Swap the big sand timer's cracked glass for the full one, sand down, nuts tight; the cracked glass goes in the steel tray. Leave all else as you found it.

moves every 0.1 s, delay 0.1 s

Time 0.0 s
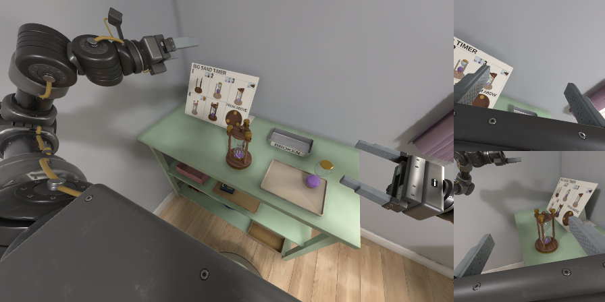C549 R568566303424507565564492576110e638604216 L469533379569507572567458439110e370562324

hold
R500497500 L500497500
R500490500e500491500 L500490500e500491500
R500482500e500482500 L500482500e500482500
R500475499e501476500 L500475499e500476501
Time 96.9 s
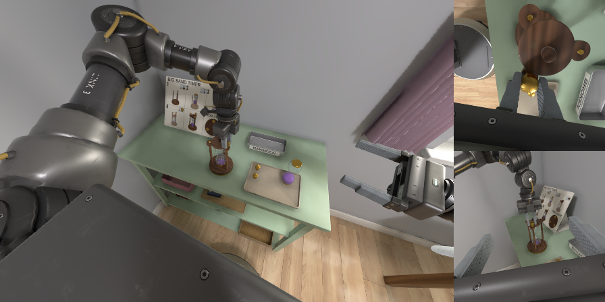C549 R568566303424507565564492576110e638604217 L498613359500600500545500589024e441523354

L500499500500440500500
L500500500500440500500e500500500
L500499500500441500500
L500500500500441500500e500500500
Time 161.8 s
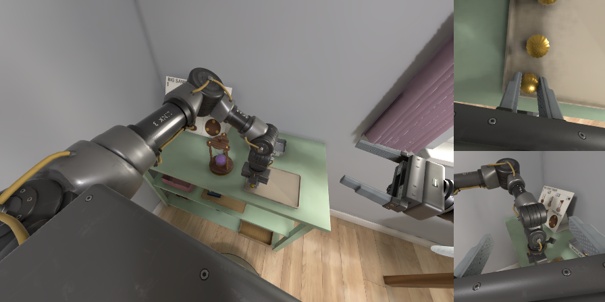C549 R568566303424507565564492576110e638604216 L528658336500600500593500462024e481552350

L494458504500453500500
L490459507500451500500
L485461510500451500500
L483464513500451500500
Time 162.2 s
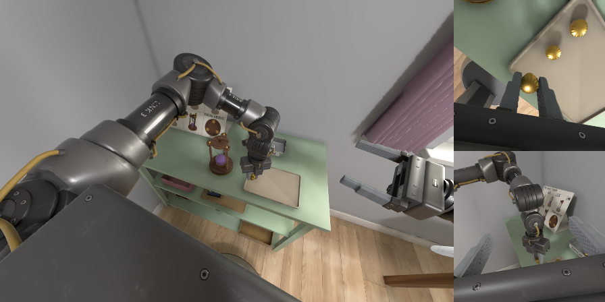C549 R568566303424507565564492576110e638604217 L526641338501600500596499527024e475544353

L481466514499451500500e475476504
L479466515499450500500e474469502
L478467516499451501500e474472501
L477468517500452501500e473474500
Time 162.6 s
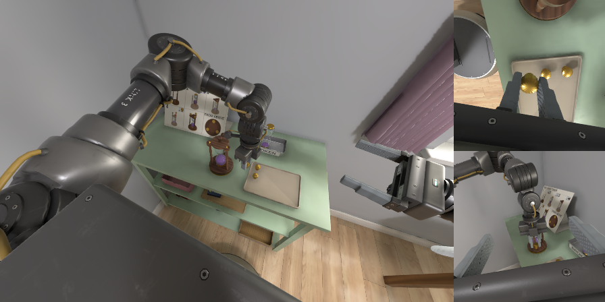C549 R568566303424507565564492576110e638604216 L518627344501600500557500582024e464535355

L476470518500451500500e472474498
L475471519500451500500e470478498
L475471519499451500500e471476496
L475472518499452500500e473478495
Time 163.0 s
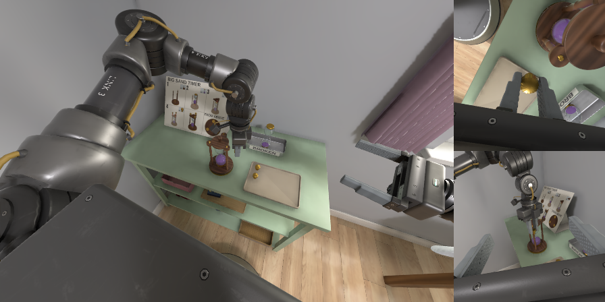C549 R568566303424507565564492576110e638604217 L508615352500600500491500600024e452525354

L477475517500457500500e475483495
L480480514500464500500e480486495
L488488509500478501500e489490496
L495496504500491501500e497495498
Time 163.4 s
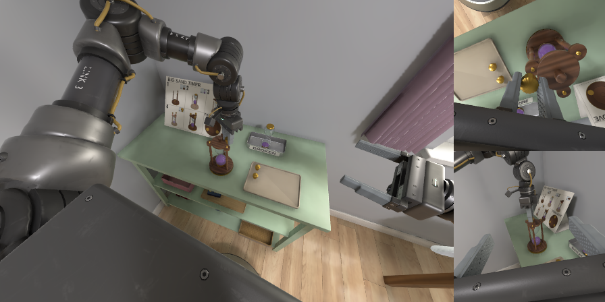C549 R568566303424507565564492576110e638604216 L499606358501600500439500579024e442517352

L500500500
hold
hold
hold
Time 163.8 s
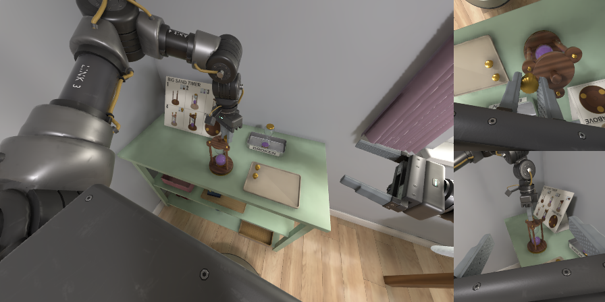C549 R568566303424507565564492576110e638604216 L498605358500600500436500577024e441516352

L499507500500500500508
L499513500
L500516500
L500515500
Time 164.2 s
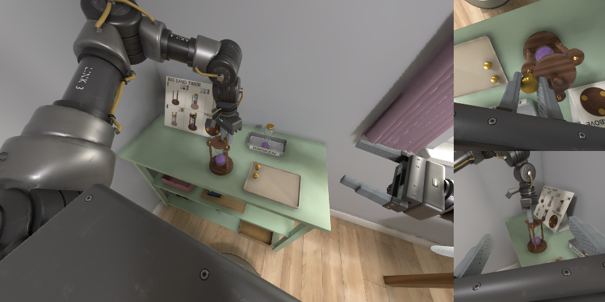C549 R568566303424507565564492576110e638604217 L498609358499600500436500577024e441518353

L500512500
L500508500500504499500
L500504500500522499500
L500501500500542500500e502494498
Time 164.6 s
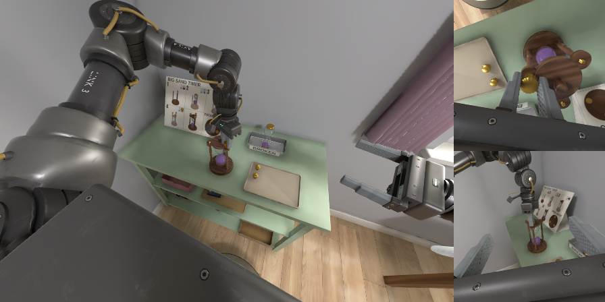C549 R568566303424507565564492576110e638604217 L498613359500600500440500580024e442521354

L500501500500553500500
L500501500500556500500
L500501500500556500500e503492497
L500501500501555500500
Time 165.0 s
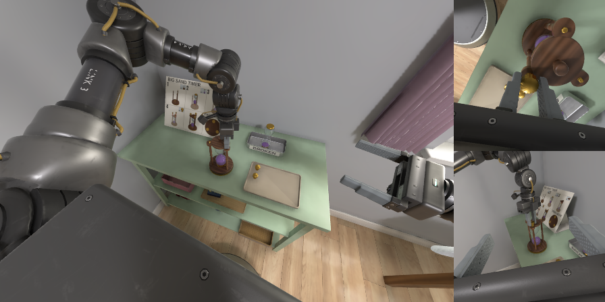C549 R568566303424507565564492576110e638604217 L498613359500600500509500600024e442519353

L500501500501555500500
L500501500500555500500
L500501499500556500500e504492497
L500501499500556500500e502496499
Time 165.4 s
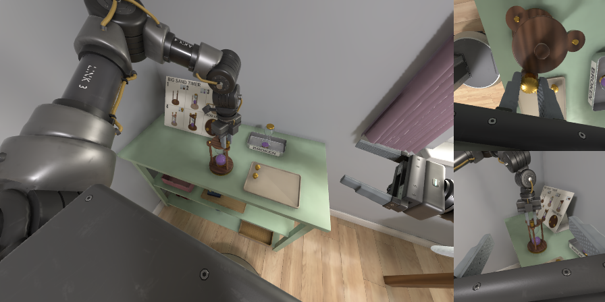C549 R568566303424507565564492576110e638604217 L498613359500600500576500565024e443516352

L499501499500556500500
L499500499500555500500
L499500499500555500500
L499500499500555500500e500503501
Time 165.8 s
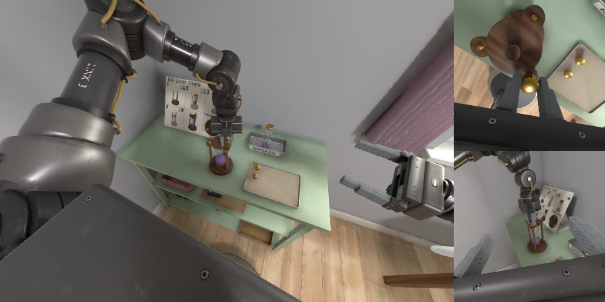C549 R568566303424507565564492576110e638604216 L498613359500600500600500492024e444515351

L499500499500556500500
L499500500500556500500
L499500500500555500500
L499500500500555500500e499505502
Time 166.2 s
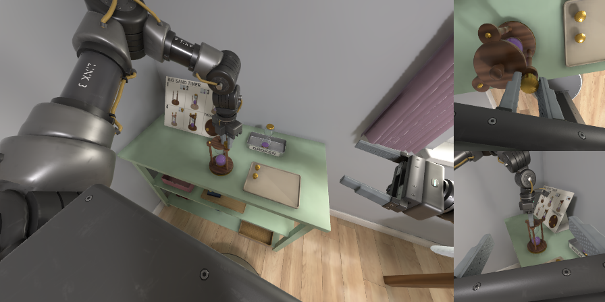C549 R568566303424507565564492576110e638604216 L499613359500600500564500423024e444514351

L499500500500555500500
L499500500500555500500
L499500500501556500500
L499500500500556500500e499503501
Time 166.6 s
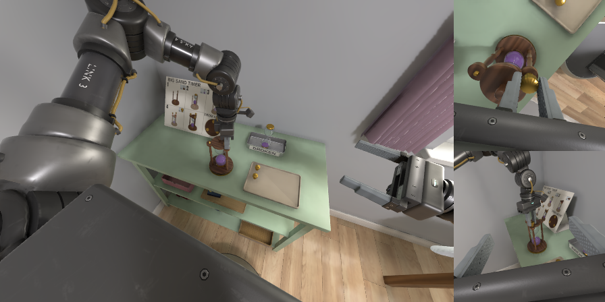C549 R568566303424507565564492576110e638604216 L499614358500600500492500400024e444515351

L499500500500555500500
L499500500500556500500
L499500500500556500500
L499500501500556500500
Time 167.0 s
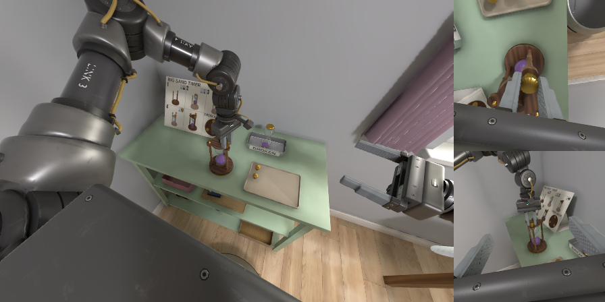C549 R568566303424507565564492576110e638604216 L499613358500600500424500435024e444515351

L499500501500555500500
L499500501501552500500
L499500501501534500500
L499500501500514500500
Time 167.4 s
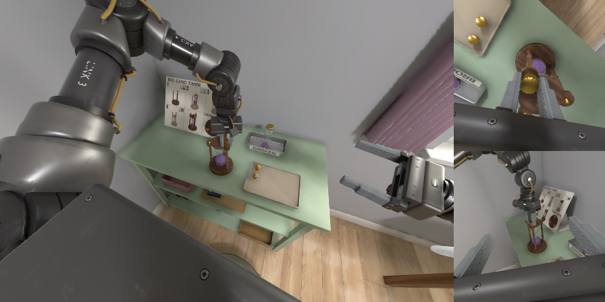C549 R568566303424507565564492576110e638604216 L498613358500600500400500503024e445513351

hold
hold
L499500501501500500510
L499500501501500500508
hold
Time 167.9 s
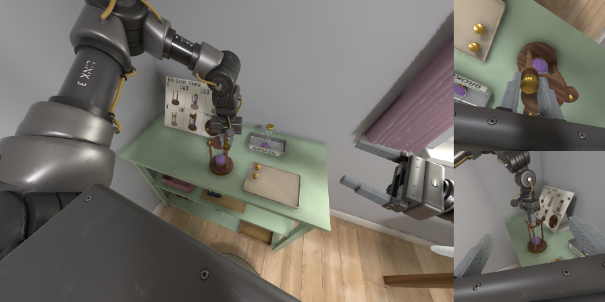C549 R568566303424507565564492576110e638604216 L498613358500600500400500509024e445512350

hold
L500500500500495500500
L501500499500476500500e501500500
L501500499500456500500
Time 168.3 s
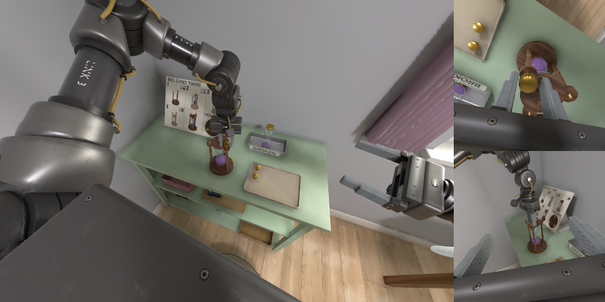C549 R568566303424507565564492576110e638604216 L498614359500600500400500507032e445512350

L500500500500444500500
L500500500499441500500
L500500500500440500500
L500500500500441500500e497506502
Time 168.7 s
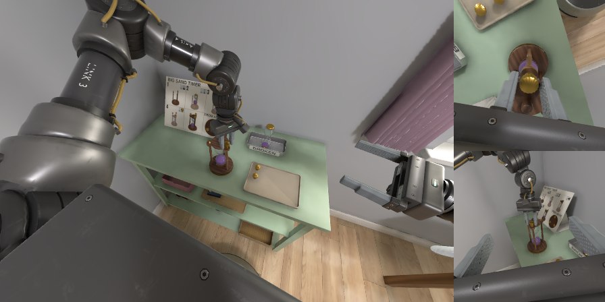C549 R568566303424507565564492576110e638604216 L498614359500600500420500440032e444515351

L500500500500441500500
L500499500500441500500
L500500500500441500500
L499501500500441500500e497507503
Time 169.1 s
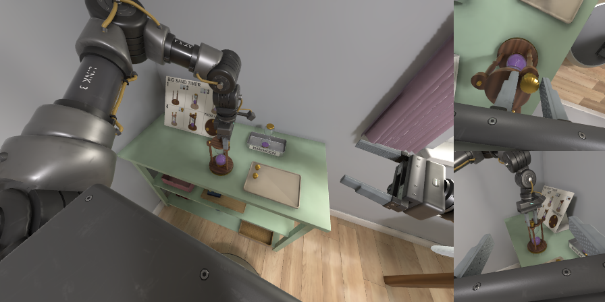C549 R568566303424507565564492576110e638604217 L498613359500600500491500400032e443517353

L499500500500441500500
L500500499500441500500
L500500499500441500500e499506502
L501500500500441500500
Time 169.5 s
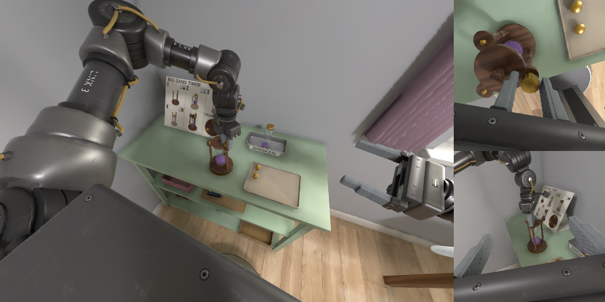C549 R568566303424507565564492576110e638604216 L498614358500600500567500426032e442521354

L500500500500441500500
L500500500500440500500e500504501
L499500500500440500500e502495498
L500499500500441500500
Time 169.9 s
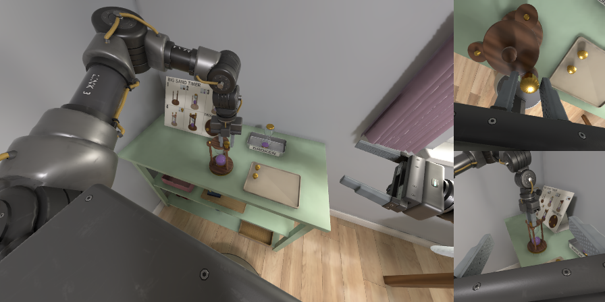C549 R568566303424507565564492576110e638604216 L498614358500600500600500500032e441523354

L500500500500441500500
L500500500500441500500e500503501
L499500500500440500500e503494498
L500499500500441500500
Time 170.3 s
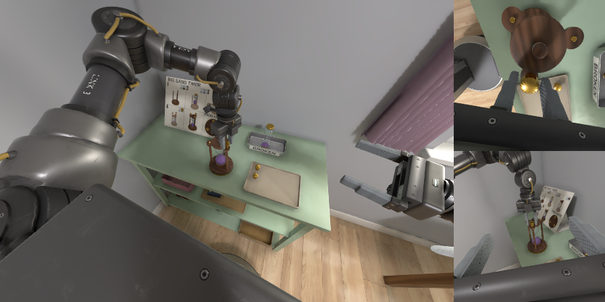C549 R568566303424507565564492576110e638604217 L498614359500600500567500574032e441523355

L500500499499441500500
L500500500499441500500e499504501
L499500501500441500500e502495498
L500500500500441500500
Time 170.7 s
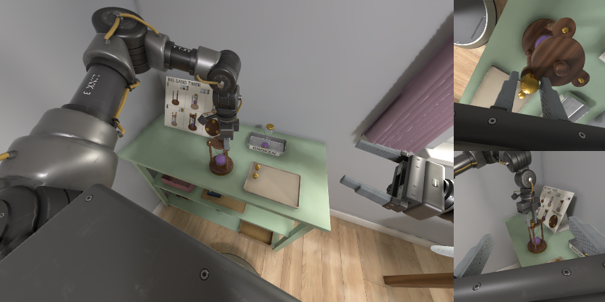C549 R568566303424507565564492576110e638604217 L498613359500600500489500599032e441523355

L500500499500441500500e500502501
L500500499500445500500
L500500500500464500500
hold
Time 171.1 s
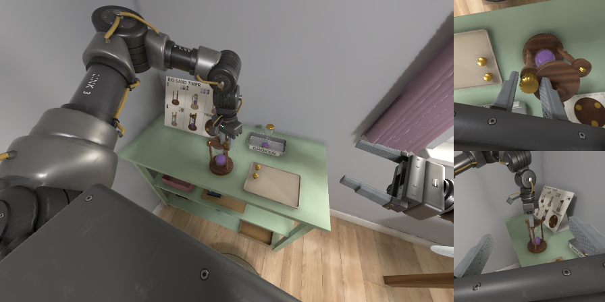C549 R568566303424507565564492576110e638604216 L498614359500600500420500560032e441524355

hold
L500500500500500500490
hold
hold
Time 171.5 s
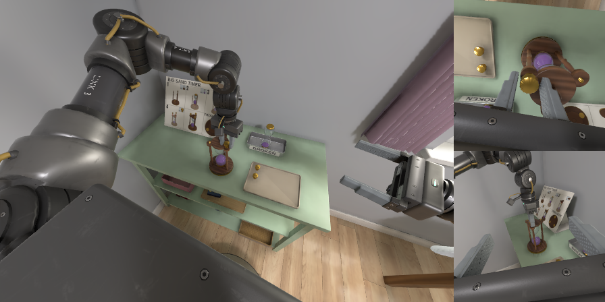C549 R568566303424507565564492576110e638604216 L498614359500600500413500549032e441524355

hold
hold
hold
L499500500500523500497
L499500500500547500500e501493498
